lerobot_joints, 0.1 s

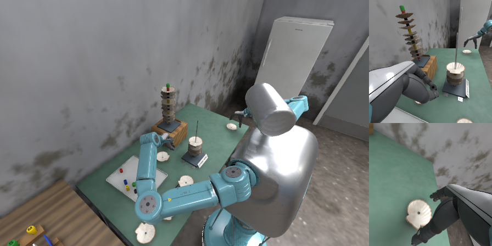R joints 88 99 -108 108 52 -28 56, 418 -529 72, 5 11 -99, 93 -36 1, 96, tips 15 -12 123, 24 105 125, 7 106 126. L joints 77 58 -61 106 104 -62 11, 482 159 240, -32 -38 -87, -77 64 0, 3, tips 15 -35 124, 16 -61 125, 7 -45 63. Torso joints 248. Base. Camera 5 625 930, 51 -60 -61, -74 -67 4
{"right_j1.pos": 87.9, "right_j2.pos": 98.9, "right_j3.pos": -107.7, "right_j4.pos": 107.6, "right_j5.pos": 52.3, "right_j6.pos": -28.3, "right_j7.pos": 56.1, "right_grip.pos": 100, "right_thumb_x.pos": 15.5, "right_thumb_y.pos": -11.9, "right_thumb_z.pos": 123.0, "right_index_x.pos": 23.6, "right_index_y.pos": 104.6, "right_index_z.pos": 124.7, "right_middle_x.pos": 6.8, "right_middle_y.pos": 105.8, "right_middle_z.pos": 125.7, "left_j1.pos": 77.4, "left_j2.pos": 57.8, "left_j3.pos": -61.3, "left_j4.pos": 106.2, "left_j5.pos": 104.3, "left_j6.pos": -61.5, "left_j7.pos": 11.0, "left_grip.pos": 4, "left_thumb_x.pos": 15.4, "left_thumb_y.pos": -34.6, "left_thumb_z.pos": 124.3, "left_index_x.pos": 15.6, "left_index_y.pos": -61.4, "left_index_z.pos": 125.4, "left_middle_x.pos": 6.6, "left_middle_y.pos": -44.9, "left_middle_z.pos": 63.0, "t1.pos": 248.1, "forward.pos": 0.0, "left.pos": 0.0, "turn_left.pos": 0.0}

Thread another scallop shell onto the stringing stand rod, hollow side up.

{"right_j1.pos": 87.9, "right_j2.pos": 98.9, "right_j3.pos": -107.7, "right_j4.pos": 107.6, "right_j5.pos": 52.4, "right_j6.pos": -28.2, "right_j7.pos": 56.0, "right_grip.pos": 100, "right_thumb_x.pos": 15.4, "right_thumb_y.pos": -11.5, "right_thumb_z.pos": 123.6, "right_index_x.pos": 23.7, "right_index_y.pos": 106.3, "right_index_z.pos": 124.5, "right_middle_x.pos": 6.7, "right_middle_y.pos": 106.0, "right_middle_z.pos": 125.7, "left_j1.pos": 83.1, "left_j2.pos": 50.1, "left_j3.pos": -62.0, "left_j4.pos": 104.5, "left_j5.pos": 104.5, "left_j6.pos": -65.6, "left_j7.pos": 14.3, "left_grip.pos": 0, "left_thumb_x.pos": 17.6, "left_thumb_y.pos": -47.7, "left_thumb_z.pos": 120.3, "left_index_x.pos": 17.2, "left_index_y.pos": -48.8, "left_index_z.pos": 121.1, "left_middle_x.pos": 6.6, "left_middle_y.pos": -45.0, "left_middle_z.pos": 63.1, "t1.pos": 247.9, "forward.pos": 0.0, "left.pos": 0.0, "turn_left.pos": 0.0}
